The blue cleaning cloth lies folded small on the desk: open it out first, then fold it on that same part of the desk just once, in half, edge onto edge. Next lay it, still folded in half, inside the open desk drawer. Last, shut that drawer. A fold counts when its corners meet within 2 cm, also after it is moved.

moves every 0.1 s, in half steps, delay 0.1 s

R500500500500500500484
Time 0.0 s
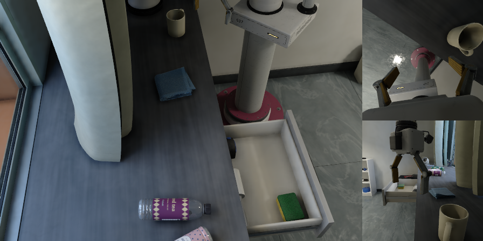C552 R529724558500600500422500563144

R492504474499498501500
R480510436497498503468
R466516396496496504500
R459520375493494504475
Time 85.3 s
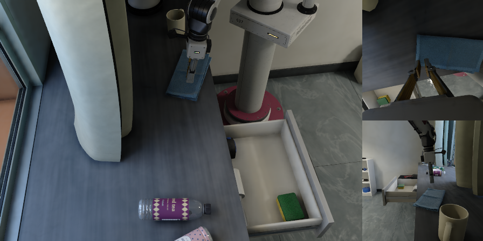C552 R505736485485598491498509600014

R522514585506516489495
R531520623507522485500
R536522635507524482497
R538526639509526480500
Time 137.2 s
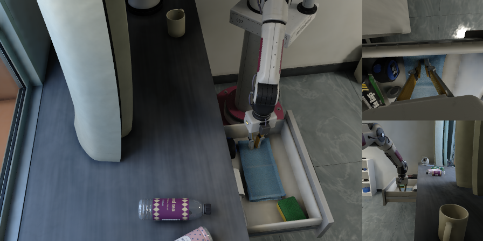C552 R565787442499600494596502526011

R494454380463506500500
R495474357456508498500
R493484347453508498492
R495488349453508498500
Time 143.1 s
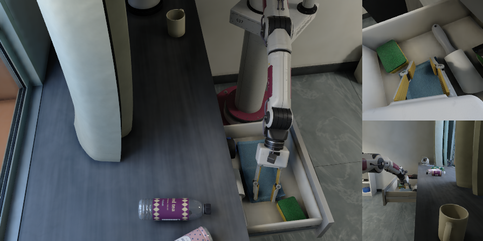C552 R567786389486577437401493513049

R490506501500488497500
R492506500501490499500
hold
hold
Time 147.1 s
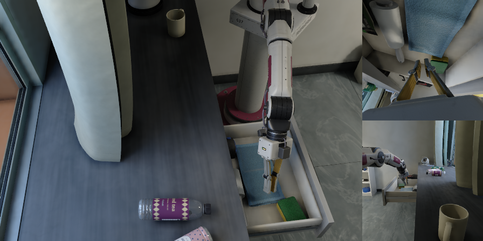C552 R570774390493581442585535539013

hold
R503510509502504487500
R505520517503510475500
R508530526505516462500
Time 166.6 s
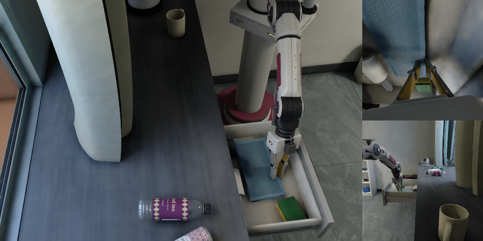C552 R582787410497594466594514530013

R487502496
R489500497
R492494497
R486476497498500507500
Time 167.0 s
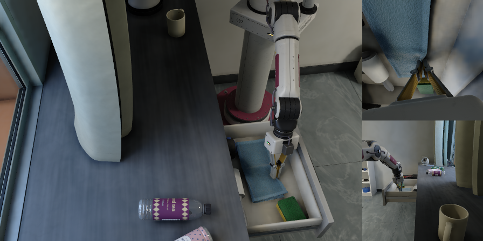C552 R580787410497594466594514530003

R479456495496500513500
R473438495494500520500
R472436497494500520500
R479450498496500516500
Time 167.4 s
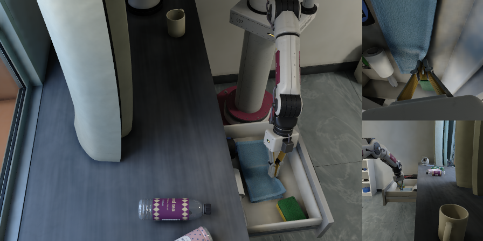C552 R577782409493593464594519530003

R487472498
hold
hold
hold
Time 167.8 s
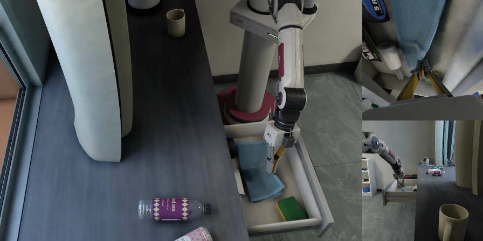C552 R574776409487592463592525530003

R514520500502500493500
R525540503504500487500
R531556503506500480500
R528556503506500480510
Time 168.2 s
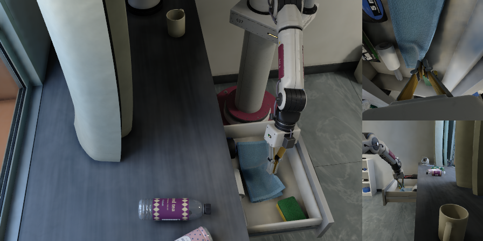C552 R576778409489592463593523530003

R518540502
R511522503
hold
hold
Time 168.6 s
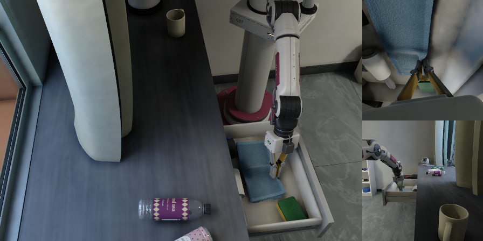C552 R580785410497594466594514530011

hold
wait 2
R500502500500500500493
R501502499500500500493
R501500499500500500493
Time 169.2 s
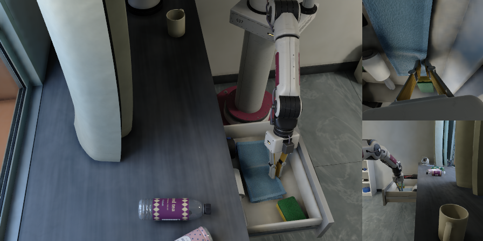C552 R580785410497594466594514530014

R500496500
R493484498499500504500
R487472498497500511500
R483464497496500516500
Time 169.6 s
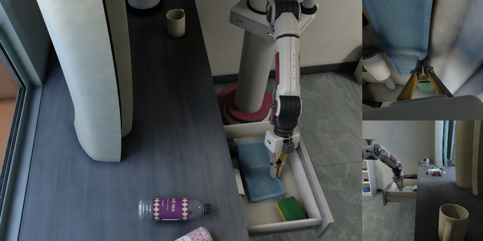C552 R579785410496594465594515530005

R483462497494500517500
R487470498496500513500
hold
hold
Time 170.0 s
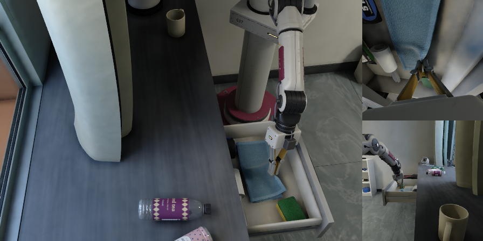C552 R577779409489592463593523529005

hold
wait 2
R507510499501500496500
R514522500504500490500
R520532503504500484500
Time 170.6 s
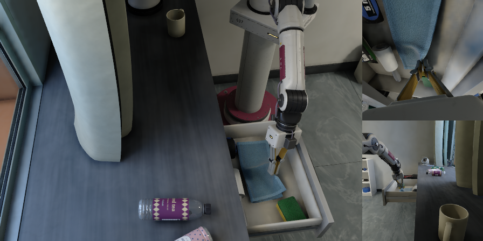C552 R577779409488592463593524529005

R521532505506500483515
R520522506504500484500
R517510506504500487522
R514496503
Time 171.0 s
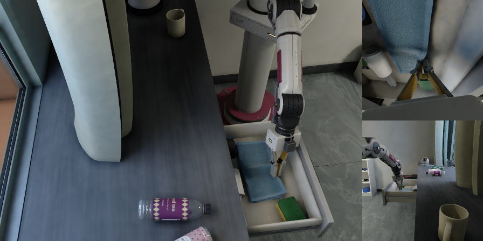C552 R580783410496594466594515530005

R513484499502498493500
R510472476496498493500
R511462451487498493500
R509466432482498493500
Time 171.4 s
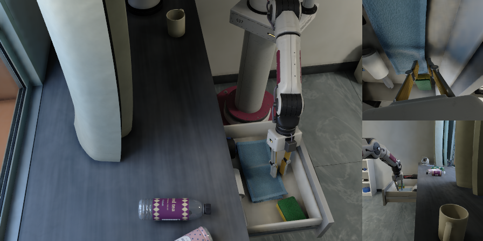C552 R582782410500594466595511531027

R509476429479498493500
R508488445483498494500
hold
R502498484
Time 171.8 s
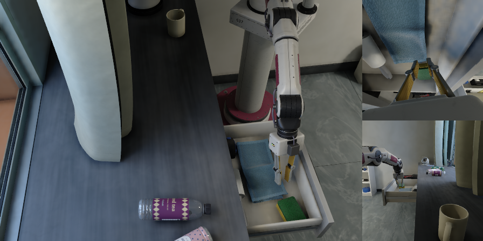C552 R584777400504591458595510530027

hold
hold
hold
hold
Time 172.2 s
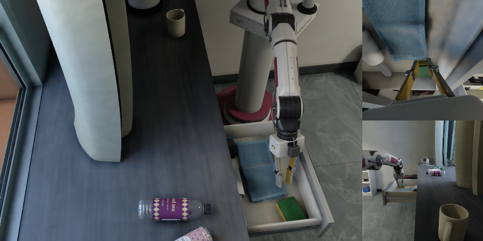C552 R584777398505590456595510530027

R506524503499496501500
R511546506496490501500
R514560509496488501500
R511556509496488501492
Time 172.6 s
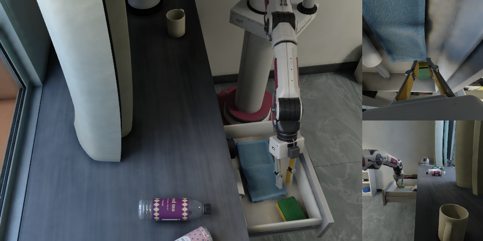C552 R585781398505589455594511533027

R506538503
R497520500499496501486
R493508496
R490502496500500500494
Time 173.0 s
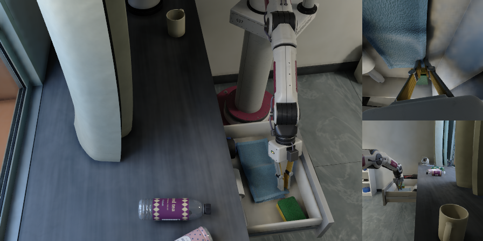C552 R586787399507588454592512537013

R489502494500500500494
R489502497500500500495
R492500497
R492496497
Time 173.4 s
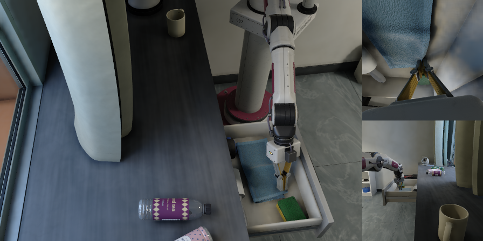C552 R584787398507588454592512537004

R487484496499500504500
R479470495496500510500
R472456494494500514500
R470454493494500517500
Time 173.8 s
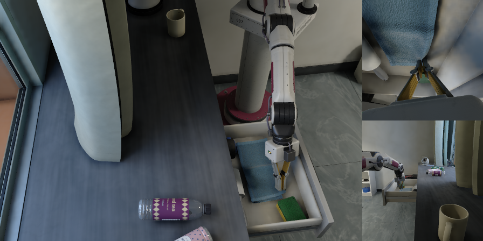C552 R582785398504588453592515537004

R477464494496500513500
hold
R496492499499500504500
hold
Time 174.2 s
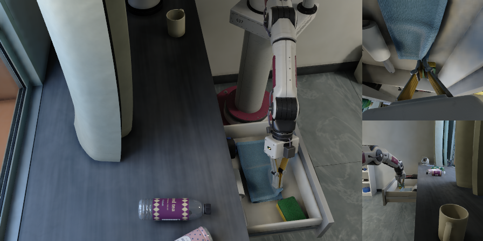C552 R578779397499587451591522536003

R500500500
hold
hold
hold
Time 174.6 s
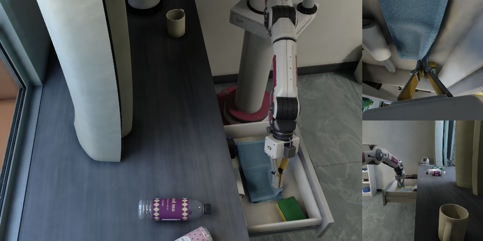C552 R578779397498587450591522536003

R513516504
R525528506
R532538507
R528536506
R513528504
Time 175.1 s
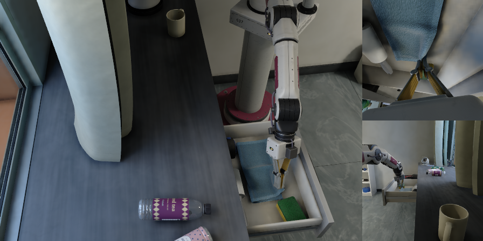C552 R580782397498587451591522536003

R500518500
R493514498501500499500
R493512498501500496500
R496510499
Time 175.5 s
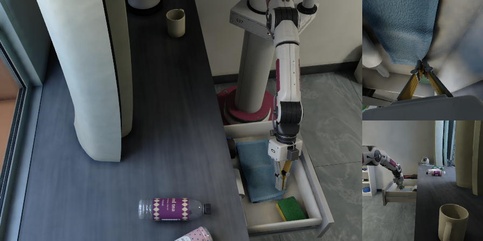C552 R582786398498587451591522536003

hold
hold
hold
R493502498500500500517
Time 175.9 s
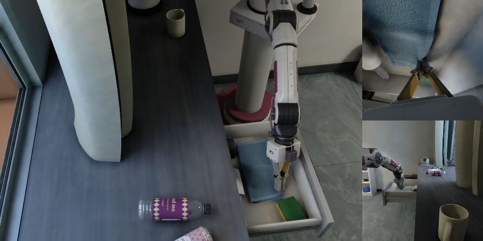C552 R582787398500587451591520536003

R489502497499500501529
R484500496
R483498494496500501540
R483496494494502503540
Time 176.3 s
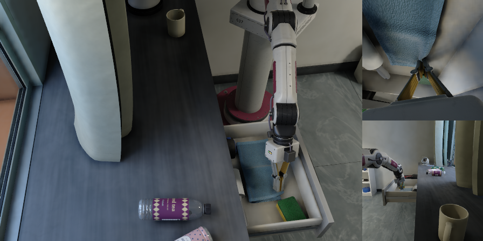C552 R580787397500587451591521536008

R483494494494502503540
R484498496496502499500
R482500496497502497511
R480502494496502493500
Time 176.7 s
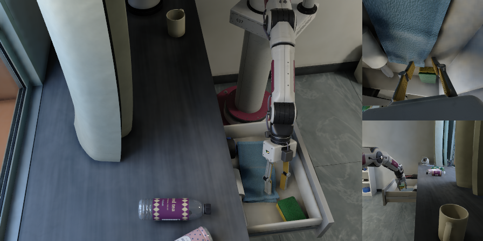C552 R577786396499585448591522535060

R482504496496502490507
R479504493494502489500
R480504494494502489500
R483502494
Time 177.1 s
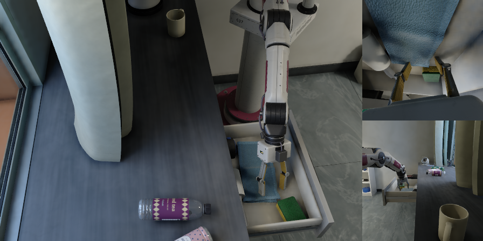C552 R574786396503584446593518533075

hold
hold
hold
hold
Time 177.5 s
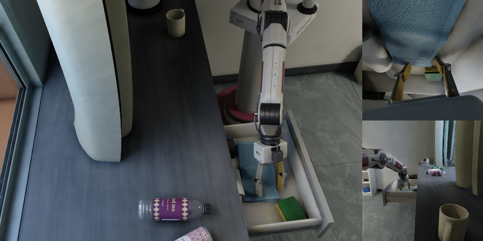C552 R573786395505583445593516532075

hold
R494500494493508496515
R487500487487514493526
R482502484483516488500
R480508486485512487500
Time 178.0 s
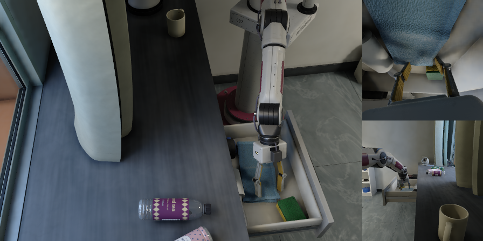C552 R572786394504581442595515528084

R483514491490508484500
R489518494496504482493
R490514498
R490508498502500490486
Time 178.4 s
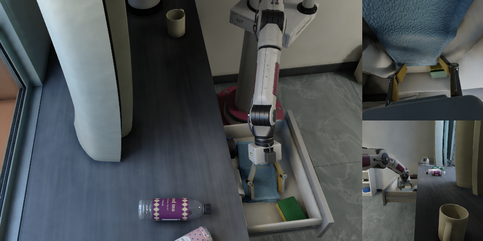C552 R569788393509578438597508523101

R489504500501498496500
R489502500503498494494
R487500501
R490502501501500496494
